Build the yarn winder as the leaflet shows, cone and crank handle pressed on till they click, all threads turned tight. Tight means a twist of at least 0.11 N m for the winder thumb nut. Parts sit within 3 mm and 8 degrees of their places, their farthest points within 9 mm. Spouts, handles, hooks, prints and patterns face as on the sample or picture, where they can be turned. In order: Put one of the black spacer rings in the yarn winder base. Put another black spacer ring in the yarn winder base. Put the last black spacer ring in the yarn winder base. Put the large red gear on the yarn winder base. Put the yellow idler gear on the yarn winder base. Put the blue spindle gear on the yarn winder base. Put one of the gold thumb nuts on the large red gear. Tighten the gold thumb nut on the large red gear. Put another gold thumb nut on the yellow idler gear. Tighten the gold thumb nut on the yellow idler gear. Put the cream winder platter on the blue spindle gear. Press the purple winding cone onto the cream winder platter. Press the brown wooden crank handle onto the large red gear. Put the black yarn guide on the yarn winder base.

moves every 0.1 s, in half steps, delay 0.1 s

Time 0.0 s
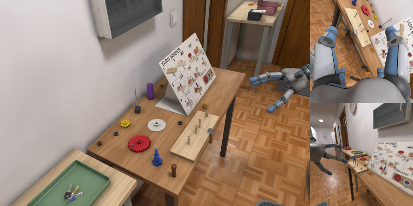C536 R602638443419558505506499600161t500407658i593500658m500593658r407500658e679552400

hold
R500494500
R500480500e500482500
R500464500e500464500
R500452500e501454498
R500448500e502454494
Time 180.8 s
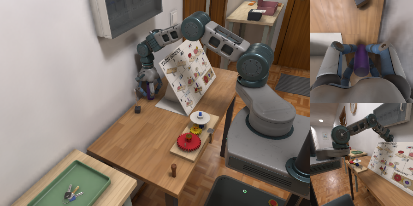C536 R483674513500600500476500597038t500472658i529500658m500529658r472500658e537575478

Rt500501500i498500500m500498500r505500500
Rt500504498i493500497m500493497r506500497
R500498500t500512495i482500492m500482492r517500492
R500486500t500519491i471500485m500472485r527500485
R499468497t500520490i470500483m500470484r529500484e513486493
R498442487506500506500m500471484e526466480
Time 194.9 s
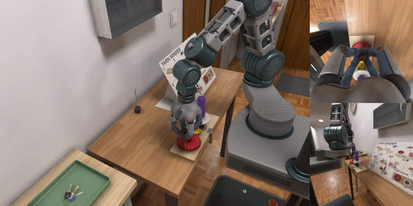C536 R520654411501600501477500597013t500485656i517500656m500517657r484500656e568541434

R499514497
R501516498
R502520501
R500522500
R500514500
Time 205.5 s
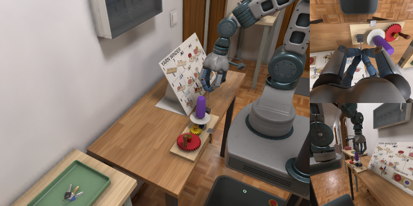C536 R551637462480598493404479481007t500487656i512500656m500513657r487500657e618535438

R500500500501500498500
R498502499506500497500
R496504498514498494500
R497506496516498491500
R497504496514500491500
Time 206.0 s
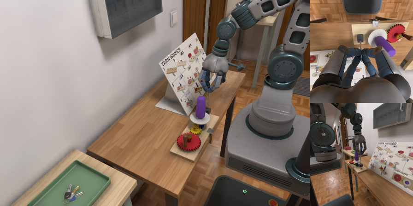C536 R551638462483599499404483479007t500487656i512500657m500513657r487500657e618535438

R499502497509500496500
hold
R500500500
Rm499487493r515499492
Rm499487493
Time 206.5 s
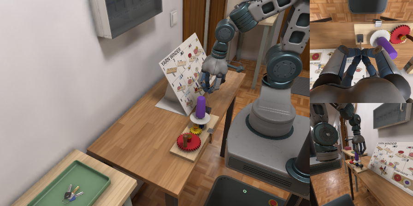C536 R551639461486599504403487478007t500487656i512500657m500513657r487500657e618536440

R500500500m499487493
R500502500m499487493e492498494
R500506500m499487493
R501512498m499487493
R500516500i488499494m499487493
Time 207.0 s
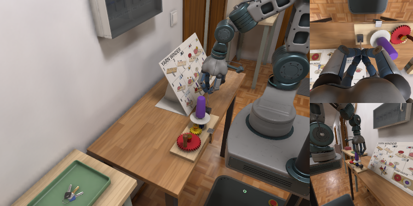C536 R551640461486599504403487478007t500487656i512500657m500513657r487500657e616535439

R500522500i488499494m498487493r515499492
R501518498i488499494m498487493r515499492
Ri488499494m498487493r515499492
R502508501i488499494m498487493r515499492
Ri488499494m498487493r515499492
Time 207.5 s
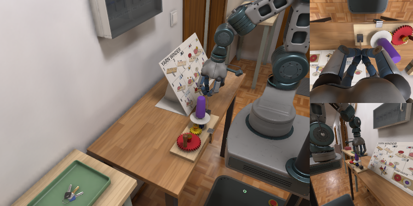C536 R550643461485599504403487478007t500487656i512500657m500513657r488500657e615535440

Ri488499494m498487493r515499492
Rt500510495i485499491m498483490r518499489
R500514500t500517490i474499483m498473482r528499480
R500522500t500520487i469499478m499468477r533499475e480502499
R500526500m499468476r533499475e479504498
R503524499m499468476e482506500
R503520499i468500476r532500476
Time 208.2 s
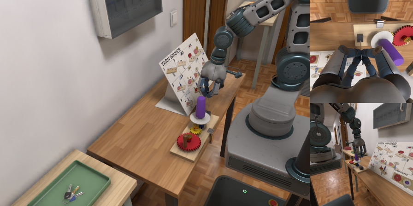C536 R550645461486599504403487478005t500488655i511500656m500512656r489500656e612535439

Rt500519488
hold
hold
R501510498
R501502498499500497500t500515491i476500483m500475483r525500483
R500502500t500505497i491500495m500491495r509500495
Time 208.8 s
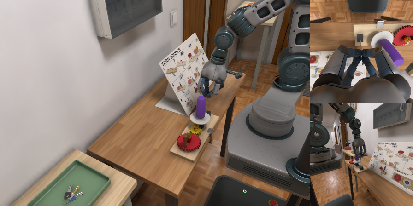C536 R550645462485599505403487478005t500488655i511500656m500511656r489500656e613536439

Rt500499500i501500500m500501500r499500500
Rt500497500i503500500m500503500r497500500
Rt500496500i505500500m500505500r495500500
Rt500490501i510500500m500510500r490500500
Rt500489502i512500501m500511501r489500501
Rt500493502i508500501m500507501r493500501
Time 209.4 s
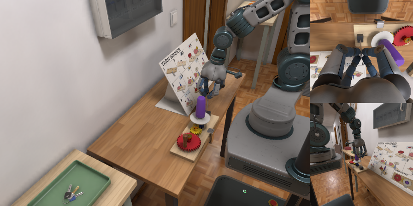C536 R550645462486599504403487478017t500482656i517500656m500517656r483500656e612536439

R500492500t500498501i503500501
R500478500t500501500
R501452498498500499500t500501500
R502426496497500496500
R510412485494500494500
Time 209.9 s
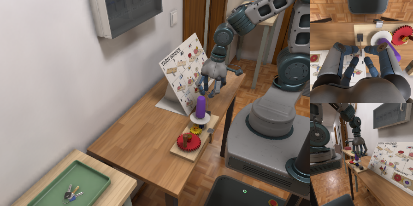C536 R551638461486599504403488478030t500476657i524500657m500524657r476500657e618535437

R524414467489500490500
R532432460489500490500t500488500i512500500m500512500r488500500
R528458465491498491500t500485500i515500500m500515500r485500500
R517480477t500487500i514500500
R506492489497500496500
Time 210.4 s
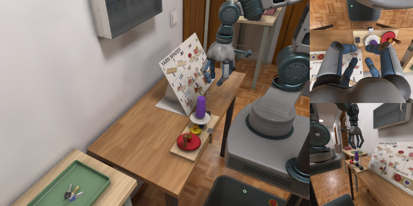C536 R556622454492600497403492479047t500467657i532500657m500532657r468500657e626536434

hold
R500500500
hold
hold
hold
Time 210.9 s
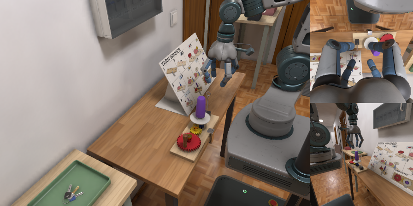C536 R557621453494600496403493479060t500461658i540500657m500539657r461500657e627536434

hold
hold
hold
hold
hold
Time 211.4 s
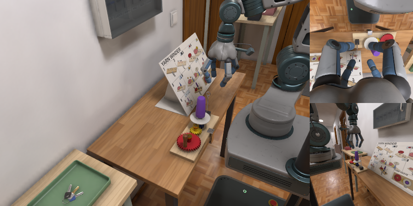C536 R557621453494600496403493479060t500461658i540500657m500539657r461500657e627536434

done
